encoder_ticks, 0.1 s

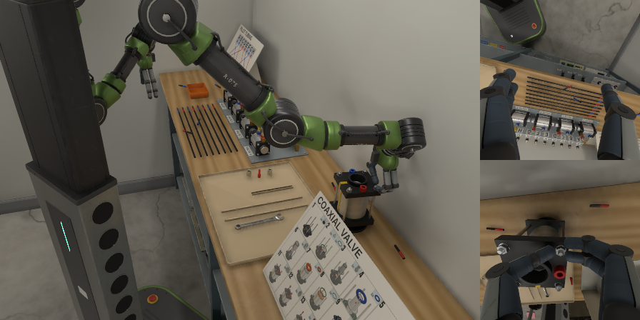R joints 48 37 52 39 -98 80, 522 -609 1029, 0 0 -100, -57 -82 0, 13, tips 0 -16 129, 12 14 130, -12 15 131. L joints 7 -6 131 -34 -99 -135, 414 319 1136, 0 0 -100, 42 91 0, 126, tips 0 75 145, 12 -74 147, -12 -74 147. Torso joints 830. Base. Camera -518 -900 1780, 65 52 -55, 63 -78 1
2595,2472,2640,2494,935,2954,13,0,-16,129,12,14,130,-12,15,131,2125,1984,3534,1666,920,513,126,0,75,145,12,-74,147,-12,-74,147,830,0,0,2048

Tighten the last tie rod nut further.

2595,2472,2639,2494,935,2953,5,0,-11,129,12,10,130,-12,10,131,2125,1984,3533,1666,920,513,126,0,75,145,12,-74,147,-12,-74,147,830,0,0,2048
